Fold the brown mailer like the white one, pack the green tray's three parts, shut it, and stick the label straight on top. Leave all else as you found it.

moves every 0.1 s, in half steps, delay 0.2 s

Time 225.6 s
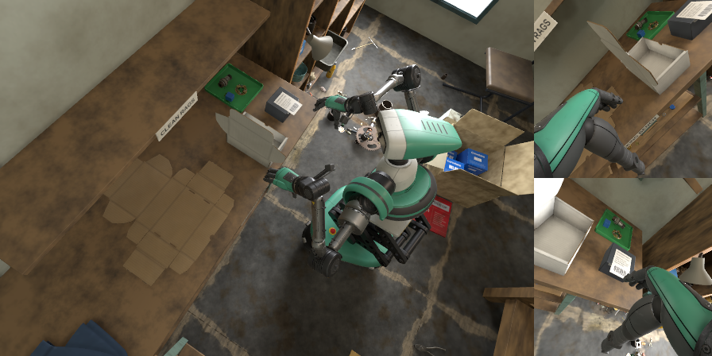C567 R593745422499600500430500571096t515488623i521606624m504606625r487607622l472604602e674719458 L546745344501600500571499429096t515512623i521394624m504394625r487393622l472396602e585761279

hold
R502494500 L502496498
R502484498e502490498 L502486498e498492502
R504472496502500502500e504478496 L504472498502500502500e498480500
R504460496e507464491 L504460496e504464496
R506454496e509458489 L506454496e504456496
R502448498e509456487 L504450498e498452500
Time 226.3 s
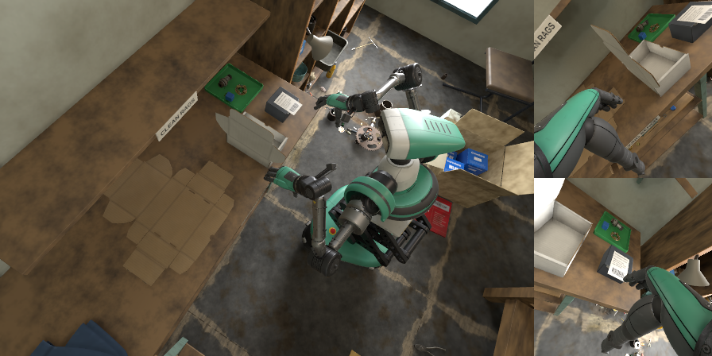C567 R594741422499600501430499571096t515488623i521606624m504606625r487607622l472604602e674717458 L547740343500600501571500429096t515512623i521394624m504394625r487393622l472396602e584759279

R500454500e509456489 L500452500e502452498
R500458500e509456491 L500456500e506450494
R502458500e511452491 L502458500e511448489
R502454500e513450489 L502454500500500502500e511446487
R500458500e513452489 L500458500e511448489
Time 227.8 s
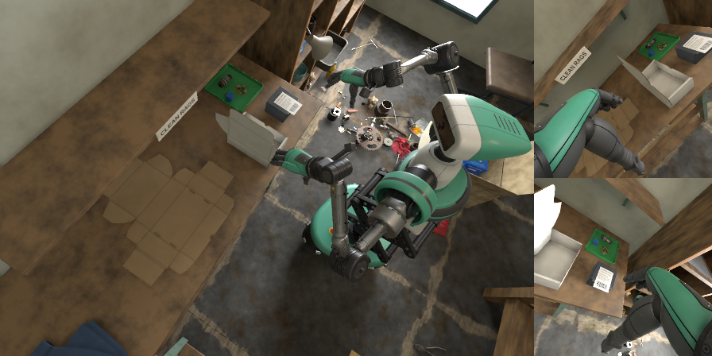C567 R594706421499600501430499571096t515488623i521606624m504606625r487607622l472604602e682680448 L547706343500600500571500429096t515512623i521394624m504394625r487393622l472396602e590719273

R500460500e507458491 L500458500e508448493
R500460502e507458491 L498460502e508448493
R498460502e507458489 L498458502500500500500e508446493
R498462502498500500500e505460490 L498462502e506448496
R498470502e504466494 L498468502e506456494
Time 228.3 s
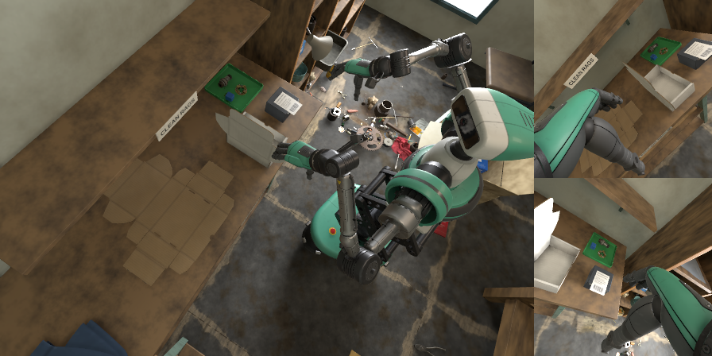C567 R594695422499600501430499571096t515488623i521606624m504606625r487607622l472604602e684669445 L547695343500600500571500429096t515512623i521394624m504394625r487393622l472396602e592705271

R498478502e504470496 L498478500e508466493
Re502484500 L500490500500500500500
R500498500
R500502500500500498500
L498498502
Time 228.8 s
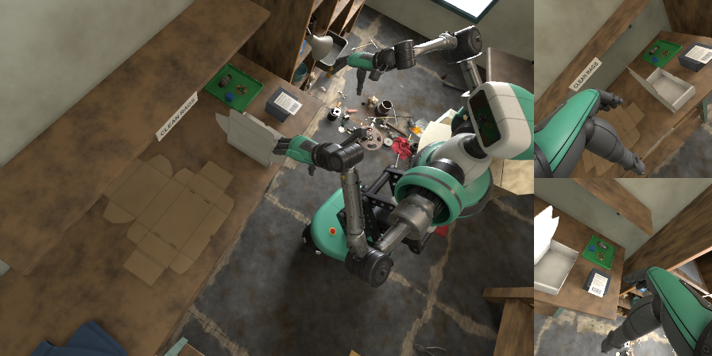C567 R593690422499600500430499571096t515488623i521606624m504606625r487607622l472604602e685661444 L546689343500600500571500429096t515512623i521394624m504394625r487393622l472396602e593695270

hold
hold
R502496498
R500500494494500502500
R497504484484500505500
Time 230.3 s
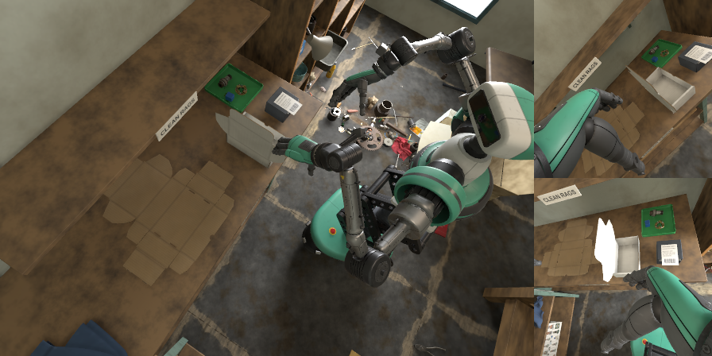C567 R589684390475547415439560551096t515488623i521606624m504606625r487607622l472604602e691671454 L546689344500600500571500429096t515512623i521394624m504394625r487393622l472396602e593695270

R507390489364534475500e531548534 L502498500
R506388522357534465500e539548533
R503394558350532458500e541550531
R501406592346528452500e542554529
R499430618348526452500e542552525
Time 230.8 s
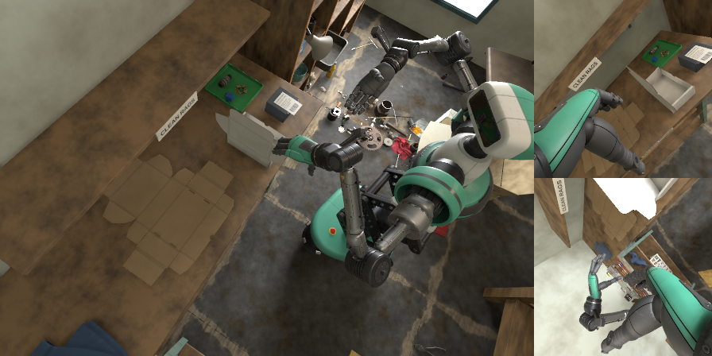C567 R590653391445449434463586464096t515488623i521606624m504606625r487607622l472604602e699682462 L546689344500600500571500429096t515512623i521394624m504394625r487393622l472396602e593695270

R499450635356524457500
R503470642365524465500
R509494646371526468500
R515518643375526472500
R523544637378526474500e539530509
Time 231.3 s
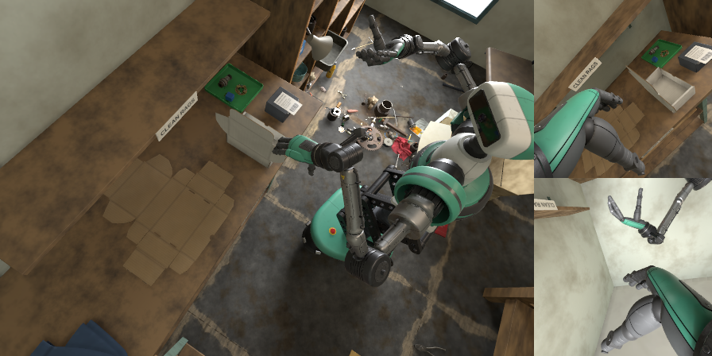C567 R589641425419445522467511406096t515488623i521606624m504606625r487607622l472604602e708691467 L546689344500600500571500429096t515512623i521394624m504394625r487393622l472396602e593695270

R532566626382528475500e539526507
R541582611388530479500e539522505
R548594595394532480500e536520503
R554598578402534482500e538518503
R559600560410534481500e534514501
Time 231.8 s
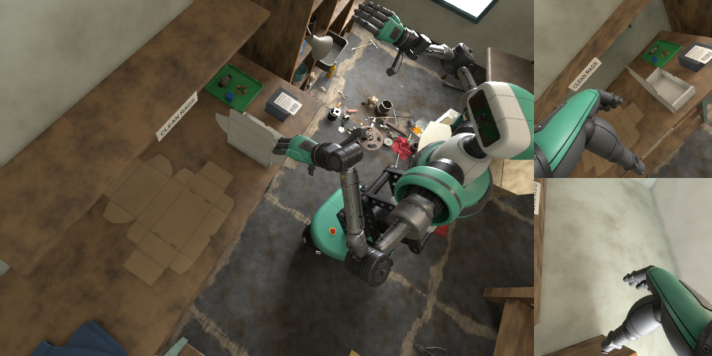C567 R598660460427517566442435451096t515488623i521606624m504606625r487607622l472604602e719699469 L546689344500600500571500429096t515512623i521394624m504394625r487393622l472396602e593695270

R562598545418534482500e530512500
R565592533428536484500e530510500
R566582523436536483500
R561574513447532484500
R557562506455528486500
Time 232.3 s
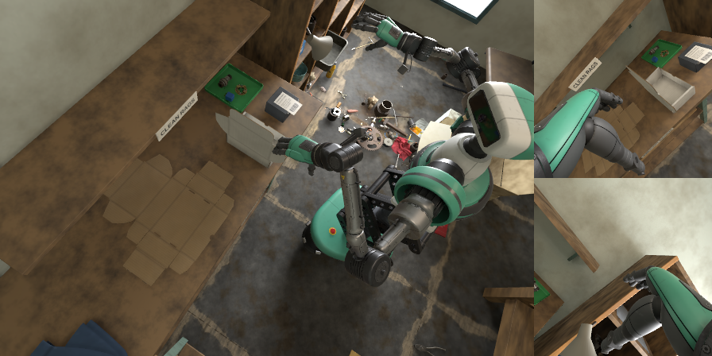C567 R617690473454575547428437531096t515488623i521606624m504606625r487607622l472604602e730703469 L546689344500600500571500429096t515512623i521394624m504394625r487393622l472396602e593695270

R550552502463526487500
R544540501473522488500
R534530499481516489500
R524520498485512493500
R512510499492508497500
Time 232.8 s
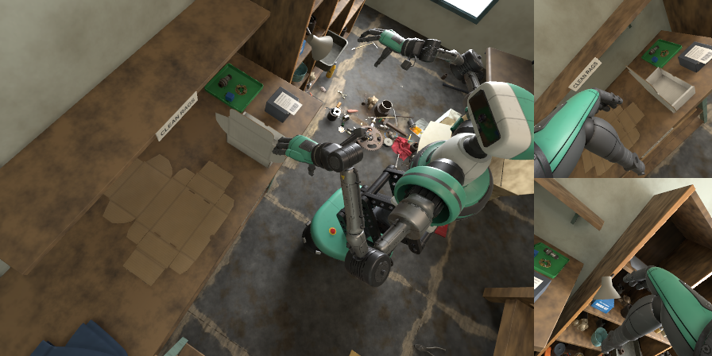C567 R630704473471591529433459562096t515488623i521606624m504606625r487607622l472604602e734705469 L546689344500600500571500429096t515512623i521394624m504394625r487393622l472396602e593695270

R504502500
R500500500
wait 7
L500500498e498500502
Le496500502
Le496500502
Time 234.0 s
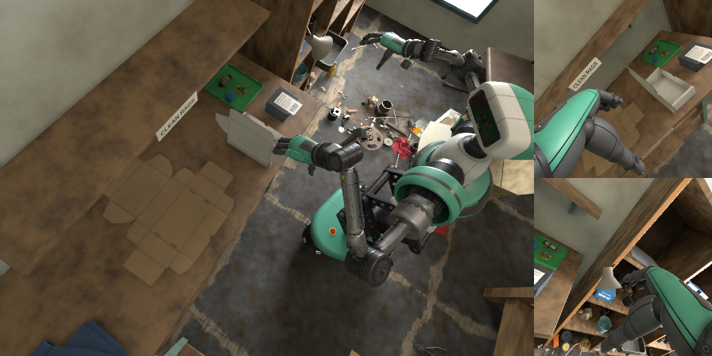C567 R631705472473593527435462566096t515488623i521606624m504606625r487607622l472604602e734705469 L546689344500600500571500429096t515512623i521394624m504394625r487393622l472396602e593695270

L500498500500498500500e500498500
Le500498500
Le500500500
Le500502500
L500500498e500502500
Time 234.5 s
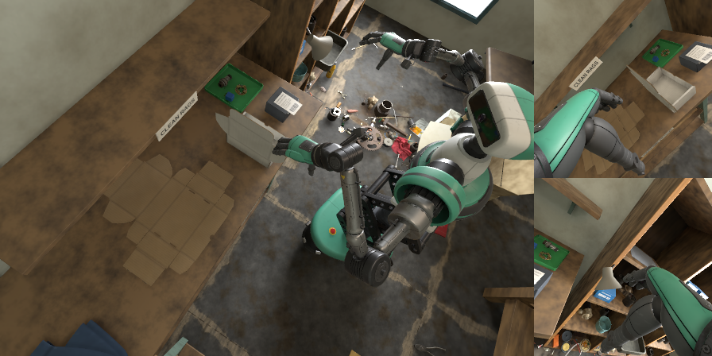C567 R631705472473593527435462566096t515488623i521606624m504606625r487607622l472604602e734705469 L546689343500600500571500430096t515512623i521394624m504394625r487393622l472396602e593695270

L500498498e500500500
Le496500504
Re502500500 Le458566557
Le431610612
L503496512e426610626
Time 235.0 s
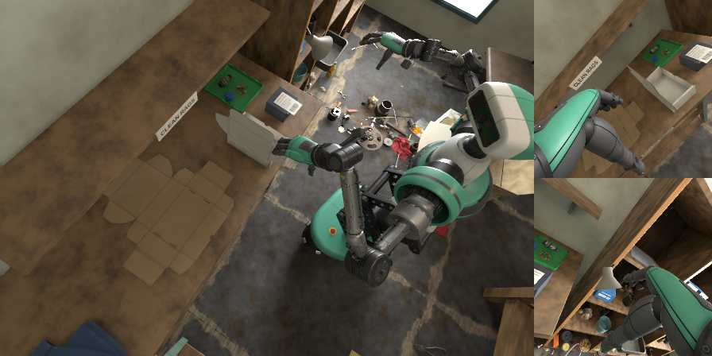C567 R632705473473593527435462566096t515488623i521606624m504606625r487607622l472604602e734705469 L546689342501600500572499431096t515512623i521394624m504394625r487393622l472396602e593697270

hold
hold
hold
hold
hold
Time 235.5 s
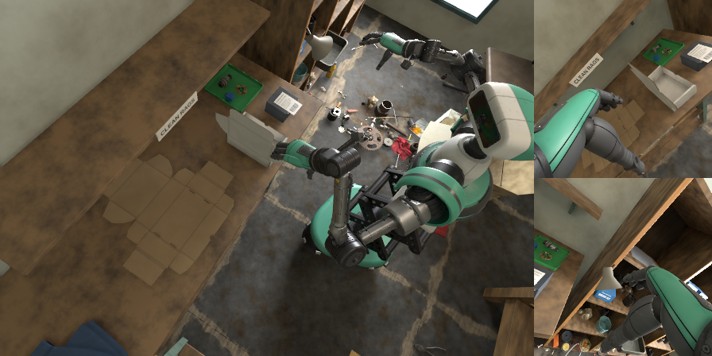C567 R631705472474593527435462566096t515488623i521606624m504606625r487607622l472604602e734705469 L546690343501600500571499429096t515512623i521394624m504394625r487393622l472396602e585711283

L514510531506500506500e505500490
L530522570511500509500e512494475
L537528591511502511500e514486469
L537528591513502513500e507492485
L537528589515502513500
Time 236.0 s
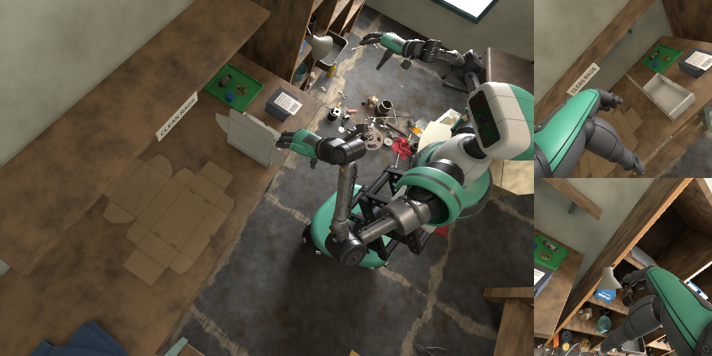C567 R631705472474593527435462566096t515488623i521606624m504606625r487607622l472604602e735705469 L550692353496600504571505430096t515512623i521394624m504394625r487393622l472396602e585710283

L537528589515500511500
L537526589515500511500
L537526589515502511500
L537528589513502513500
L535526582513500511500
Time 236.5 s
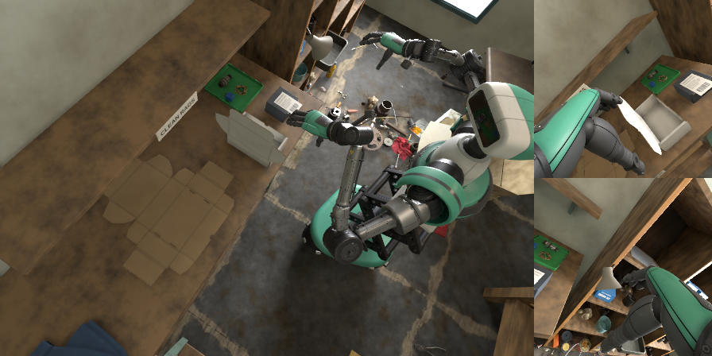C567 R631705472474593527435462566096t515488623i521606624m504606625r487607622l472604602e734705469 L559700377485598515569521431096t515512623i521394624m504394625r487393622l472396602e584712287

L522516550509500507500
L507504517
hold
hold
hold
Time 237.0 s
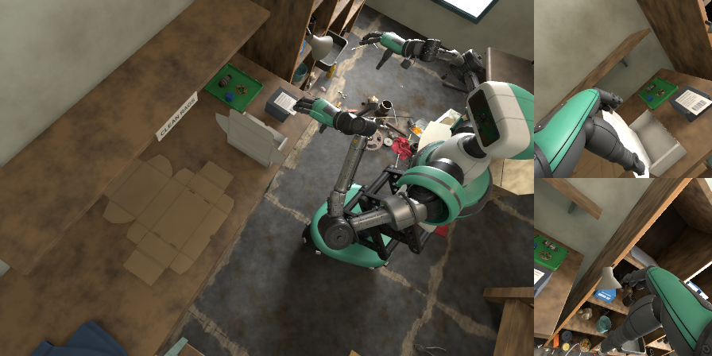C567 R631705473473593527435462566096t515488623i521606624m504606625r487607622l472604602e734705469 L564704392478595522567531433096t515512623i521394624m504394625r487393622l472396602e581717297

hold
B500501500
B500504501
L500500498 B500509502
B500515502
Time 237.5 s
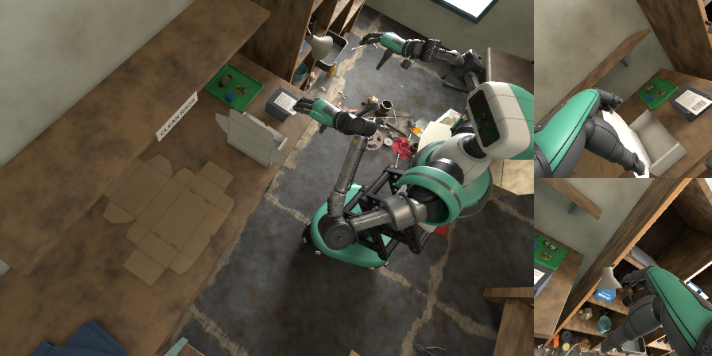C567 R631705473473593527435462566096t515488623i521606624m504606625r487607622l472604602e734705469 L564704391478595522567531433096t515512623i521394624m504394625r487393622l472396602e581717297

B501520503
B501525504
B500529505
B500533505
B501537506
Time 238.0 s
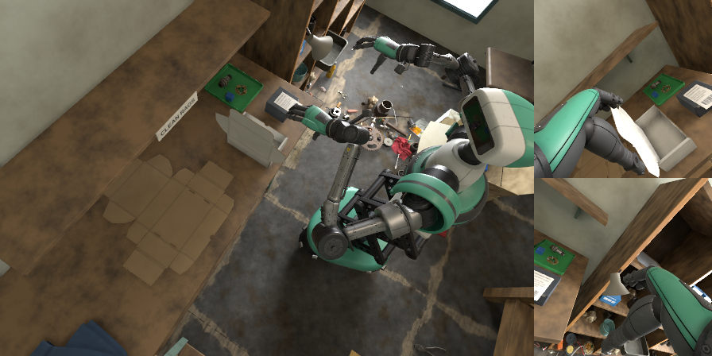C567 R623705465473593526434462565096t515488623i521606624m504606625r487607622l472604602e727705463 L556704383478595521568531433096t515512623i521394624m504394625r487393622l472396602e575717290

B501542507
B500546507
B500549508
R500498496 B501552508
B501555509
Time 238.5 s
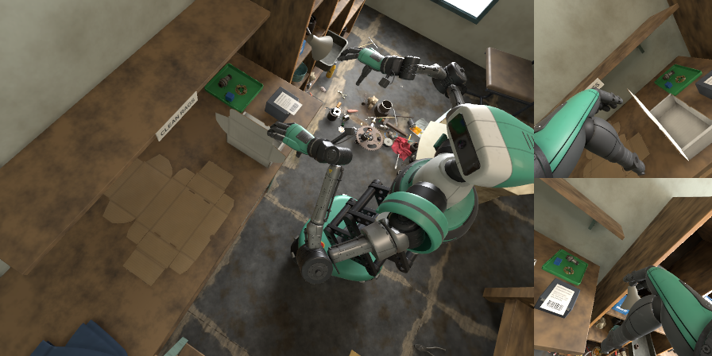C567 R605706448473593526433462564096t515488623i521606624m504606625r487607622l472604602e710705449 L540704365478595521570530435096t515512623i521394624m504394625r487393622l472396602e562717273

B501558509
B500561510
B501563510
B501564510
B501565510
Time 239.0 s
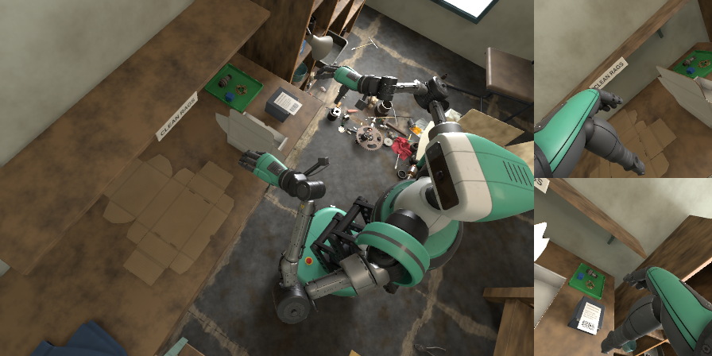C567 R580706423472593525431462561096t515488623i521606624m504606625r487607622l472604602e685705429 L518704338477595520572530437096t515512623i521394624m504394625r487393622l472396602e543717247

B500566511
B500566511
B501566511
B501566510
B501565510
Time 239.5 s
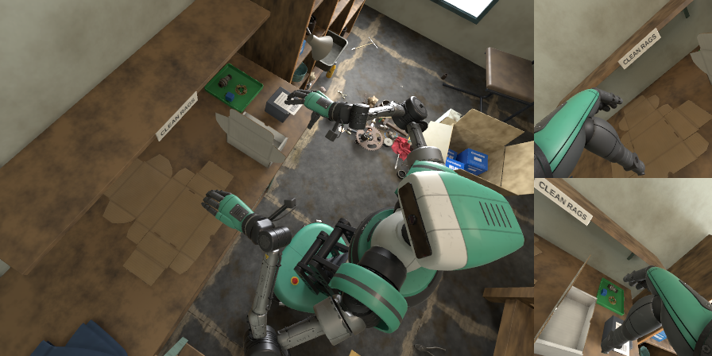C567 R552705394471593524428462558096t515488623i521606624m504606625r487607622l472604602e657705404 L494704306476595519574531440096t515512623i521394624m504394625r487393622l472396602e523717217

B500564510
B501563510
B501561510
B501559510
B500556509
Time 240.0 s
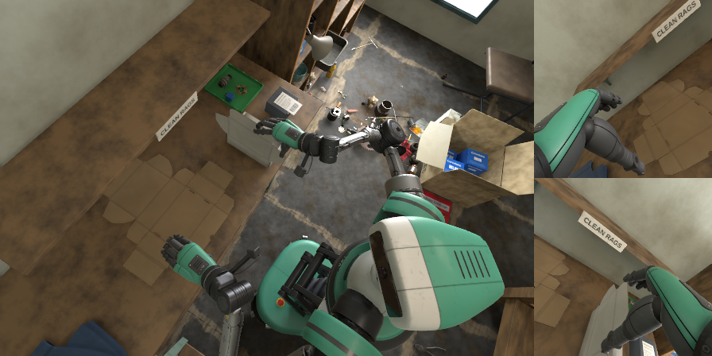C567 R526705364470593523426462556096t515488623i521606624m504606625r487607622l472604602e631705378 L471704274475595518576531443096t515512623i521394624m504394625r487393622l472396602e504717186

B500553508
B501550508
B501547508
B501543507
B500538506
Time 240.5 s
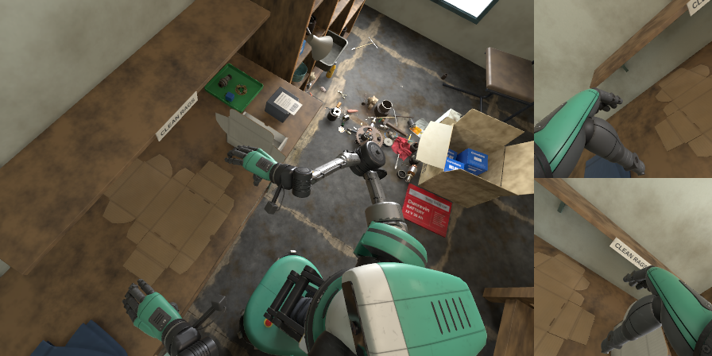C567 R504705336469593522424462553096t515488623i521606624m504606625r487607622l472604602e605705351 L452704244475595518578531446096t515512623i521394624m504394625r487393622l472396602e486717154

B500534505
B500530505
B501526504
B501521504
B500516503
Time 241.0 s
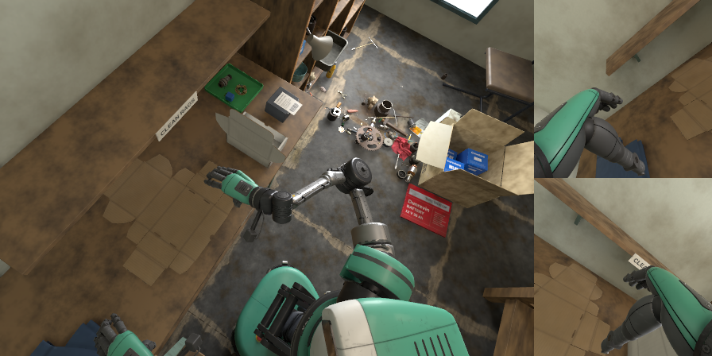C567 R491705320469593521423462552096t515488623i521606624m504606625r487607622l472604602e593705337 L441704227475595517579531447096t515512623i521394624m504394625r487393622l472396602e477717138

B500510502
B500505500
hold
hold
hold
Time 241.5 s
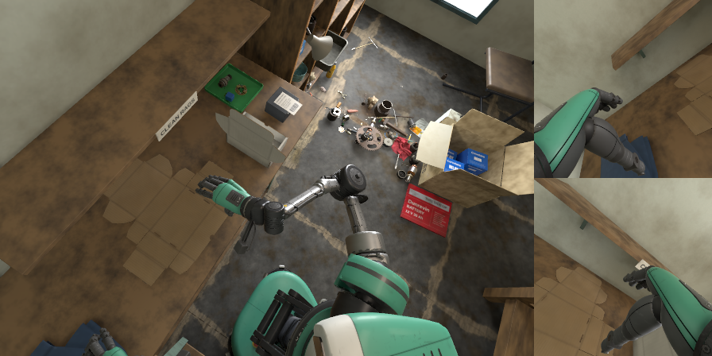C567 R488705316469593521423462551096t515488623i521606624m504606625r487607622l472604602e589705333 L438704222474595517580531448096t515512623i521394624m504394625r487393622l472396602e474717133

hold
hold
hold
Ri501500500r500492501l500498501
Ri502500500m501500500r500462496l502480507
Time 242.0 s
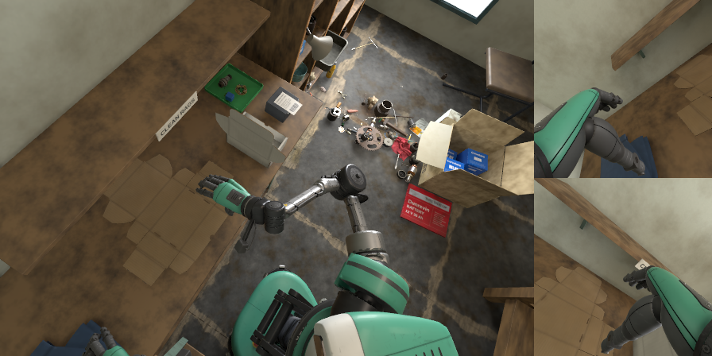C567 R488705316469593521423462551096t515488623i521606624m504606625r487607622l472604602e589705333 L438704222474595517580531448096t515512623i521394624m504394625r487393622l472396602e474717134

Ri502500500m502500500r502437471l505449498
Rm502500500r502448450l507439471
Rr502475452l505460452
Rr501496474l502487464
Rl500500483
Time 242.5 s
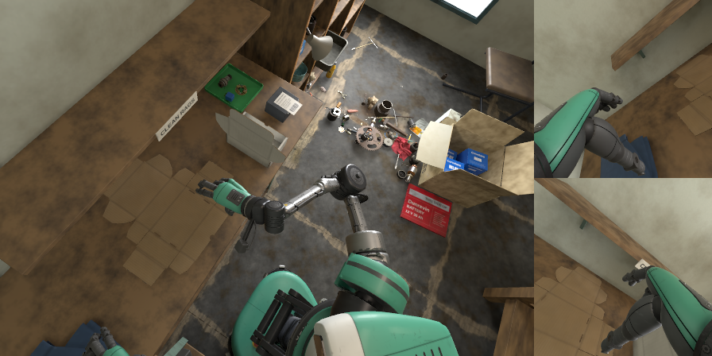C567 R488705316469593521423462551096t515488623i523606624m506606625r489541583l478542588e590705333 L438704223474595517580531448096t515512623i521394624m504394625r487393622l472396602e474717134

hold
R493518515498502496500r500500499l500501497 L493516515498500498500
R483552539493506491500 L483548543493500492500
R473580562489510485500 L473572566491500489500
R469590571487510483500 L470578575491498489500
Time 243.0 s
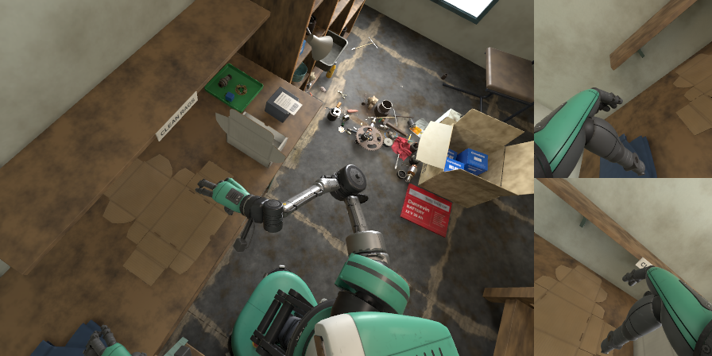C567 R487710319472594519423466553096t515488623i523606624m506606625r490540567l478539560e589706333 L437708226477596515580528447096t515512623i521394624m504394625r487393622l472396602e473719137

R471588568487510483500 L470578573491498489500
R473586564489510483500 L473576570491500489500
R473584564489510485500e477516494 L473576568491500489500
R473586564489510485500e471514492 L471578570491498489500
R471586566489510485500e465516489 L470580573493498489500
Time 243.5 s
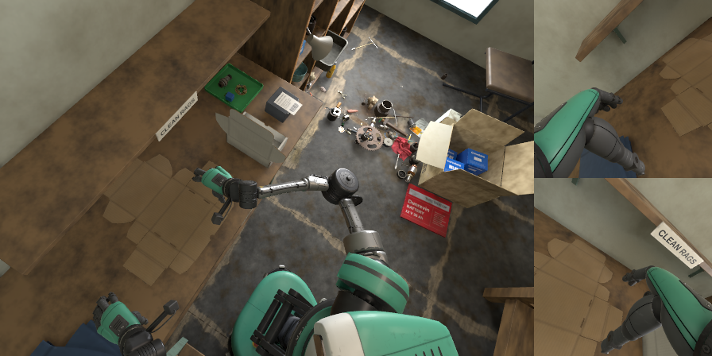C567 R480732335488599510424484563096t515488623i523606624m506606625r490540567l478539560e586711332 L431727243487599507583514446096t515512623i521394624m504394625r487393622l472396602e470725152

R471588566489510483500e457518485 L470578573493500489500
R471586566489510483500e448516482 L471576570491500489500
R471586566489510485500e440514477 L471578568491498489500
R473582560491510487500e440512473 L469576571493498491500
R478580550493508489500 L469578571493500491500
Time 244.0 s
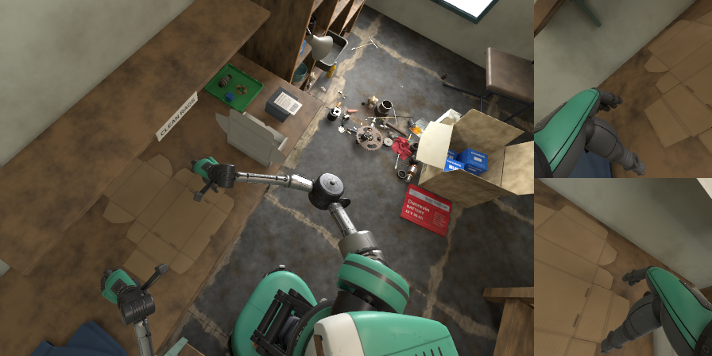C567 R474755352504600499429503570096t515488623i523606624m506606625r490540567l478539560e576716329 L424748262499600498584500446096t515512623i521394624m504394625r487393622l472396602e470729171

R483578533495504492500 L473578562493500491500
R487576517 L476572550493498492500
R492560507 L483572533
R496528502 L489572517500500500500
L492560505
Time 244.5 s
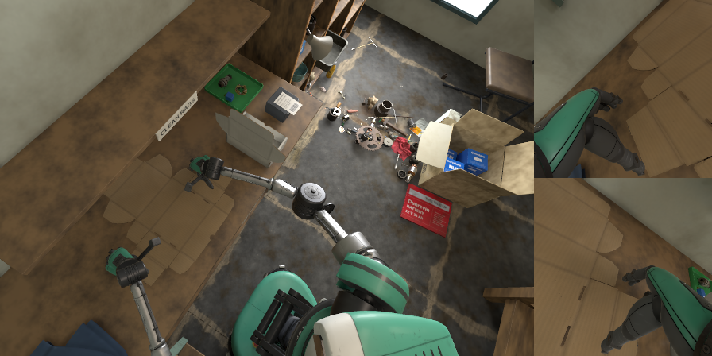C567 R469778362512599493433513573096t515488623i523606624m506606625r490540567l478539560e561721321 L417770279509599490584487447096t515512623i521394624m504394625r487393622l472396602e475727195

L496530500
hold
hold
hold
hold
hold
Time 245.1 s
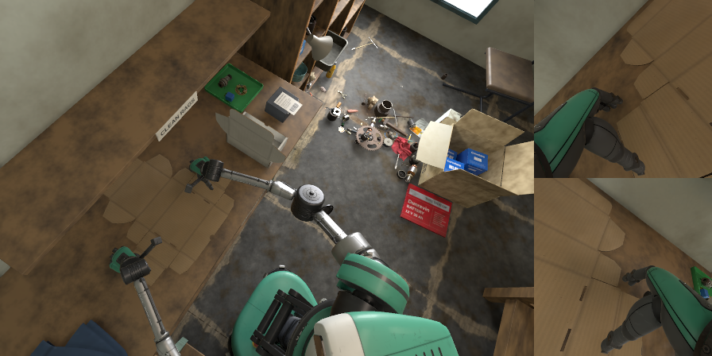C567 R469778362511599494433512573096t515488623i523606624m506606625r490540567l478539560e561721320 L416778279508599490584488447096t515512623i521394624m504394625r487393622l472396602e476729197

Re500510496
Re497522488
Re495530482
Re492530481
Re492530481
Re490530479
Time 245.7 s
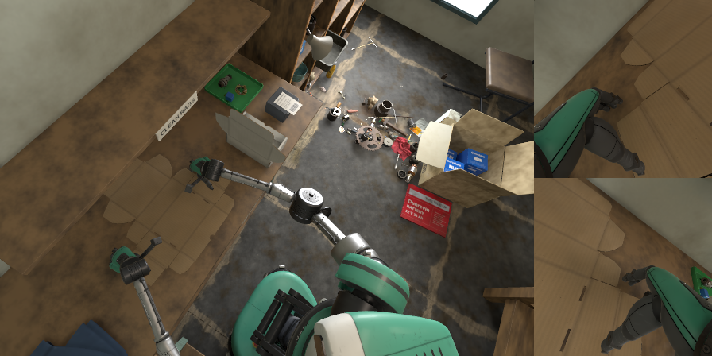C567 R469778362511599494432512573096t515488623i523606624m506606625r490540567l478539560e560726317 L416778279508599490584488447096t515512623i521394624m504394625r487393622l472396602e476729197

R500498500e488528477
R500498500e486524475
Re486522473
Re488516477
hold
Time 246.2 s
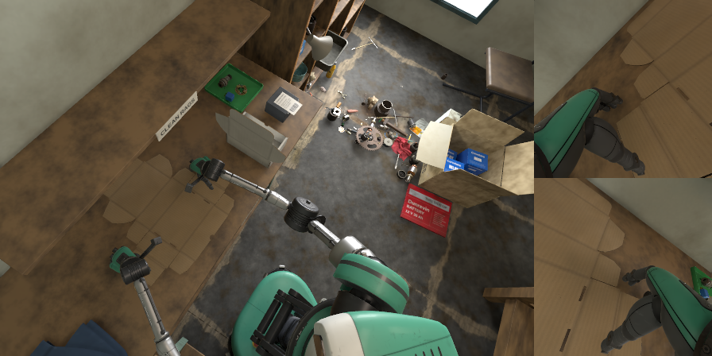C567 R469778362511599493432512573096t515488623i523606624m506606625r490540567l478539560e557733311 L416778279508599490584488447096t515512623i521394624m504394625r487393622l472396602e476729197

hold
hold
R499516512 L499518510
R498532522 L500536520
R498536520 L500540520
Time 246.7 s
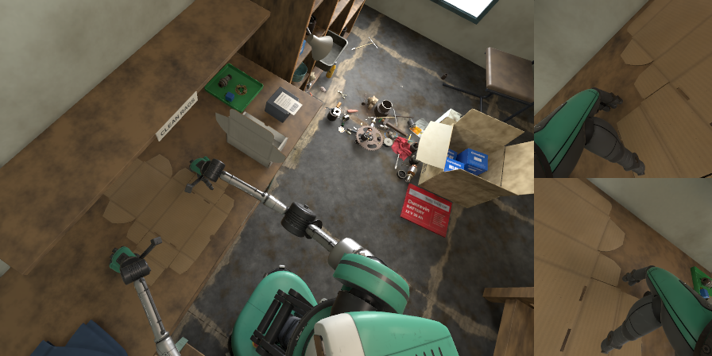C567 R469778362511599494432512573096t515488623i523606624m506606625r490540567l478539560e556734310 L416778279508599490584488447096t515512623i521394624m504394625r487393622l472396602e476729197

R497530512 L499534512
R498524504 L498528504
R500520500 L500522500
R500514500 L502518498
hold
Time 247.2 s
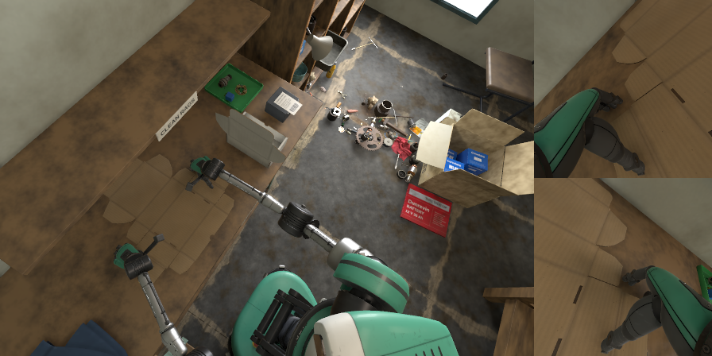C567 R469786366511599493432513573096t515488623i523606624m506606625r490540567l478539560e553732309 L416787283508599491584488447096t515512623i521394624m504395625r487393622l472396602e480728204

Lm500499501
hold
R502508498 L502514496m501498501
R507508487 L511510493m501497501
R514508473498502498500 L525504486
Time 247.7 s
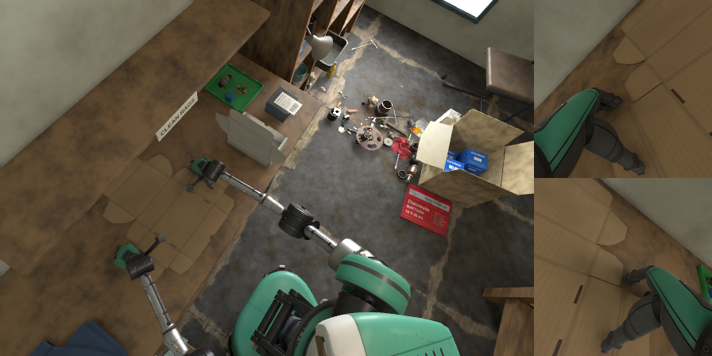C567 R469787366510599494432511573096t515488623i523606624m506606625r490540567l478539560e553732308 L416787283506599492584491447096t515512623i521394624m503395625r487393622l472396602e480729204

R524508454 L534504473
R533506437i501500500m501496501 L537504459498502494500e487528437
R538506427496502496500m501495502 L535504441m501505501
R538506425m501494502 L535504429m500506501
R536506425496502496500m501494502 L532506425498502496500m500506501
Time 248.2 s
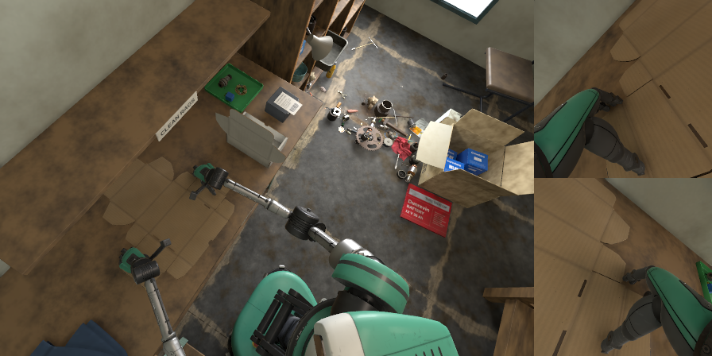C567 R473787358510599495433510574096t515488623i523607624m506610624r490540567l478539560e562742308 L421787279506599491584490446096t515512623i521394624m504388625r487393622l472396602e478735193

R536508425496502496500i500498501m501493502 L530506425498504496500m499506501
R538508425496502496500 L532506425m499506501
R538508425496502496500m500494501 L532506425498502494500
R538508425496502496500m500494501 L532506425498502494500
R536508425496502496500m500494501 L532506423498502496500
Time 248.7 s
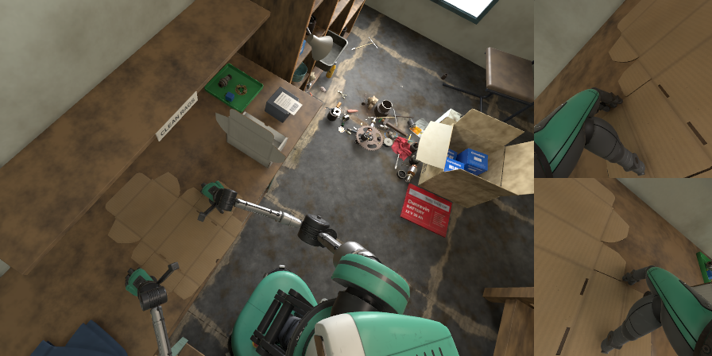C567 R482787339509599495435510575096t515488623i524606624m507608625r490540567l478539560e575753304 L429787261506599491583490444096t515512623i521394624m505393625r487393622l472396602e477741171

R536508425496502496500 L532506423496502496500
R538508425496502494500m500494501 L530506425496502496500e508484423
R538508425496502494500 L530506425498502496500m499504502
R535508429496502496500m499494501e525514484 L531506429498502496500
R522508452496502496500 L520506452
